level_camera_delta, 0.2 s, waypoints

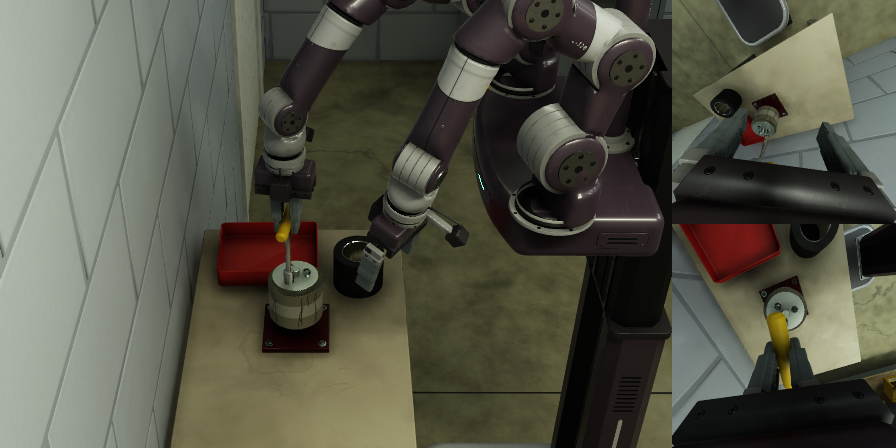R -80 1098 1421, 0 100 0, 98 0 -18, 19. L 81 1040 1248, -18 96 22, -61 6 -79, 94. Base. Camera 1367, 0 61 79, 100 0 0

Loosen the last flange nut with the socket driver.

R500500500500454500481 L500500500 B500500500
